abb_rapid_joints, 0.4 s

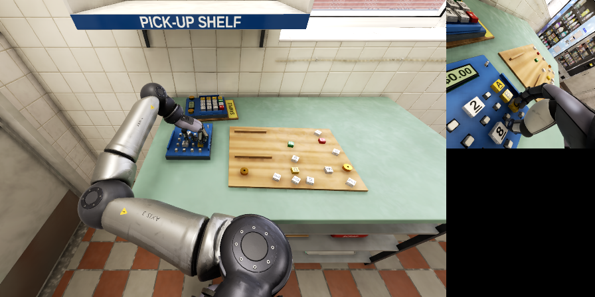R joints 87 -9 -106 89 59 -96 72, 353 -459 51, 3 0 -100, -92 -38 -3, 30, tips 13 17 104, 20 60 104, 6 60 104, -8 33 55. Torso joints 587. Base. Head -67 45. Camera 80 -74 463, 28 -66 -70, -92 -39 0
MoveAbsJ [86.8,-9.5,-106.1,89.2,58.8,-95.7,72.3], vmax, fine, tool0;
g_MoveTo 30.0;
Set_thumb [12.7,17.4,104.2];
Set_index [20.3,60.1,104.3];
Set_middle [5.5,60.0,104.0];
Set_ring [-8.1,33.5,54.9];
Set_torso [587.1];
Set_base [0.0,0.0,0.0];
Set_head [-66.9,44.6];

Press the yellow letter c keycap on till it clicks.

MoveAbsJ [84.9,-9.3,-105.0,89.2,61.2,-95.4,73.0], vmax, fine, tool0;
g_MoveTo 32.7;
Set_thumb [12.8,17.2,104.3];
Set_index [19.4,61.9,106.2];
Set_middle [5.6,61.9,106.0];
Set_ring [-8.1,33.5,55.0];
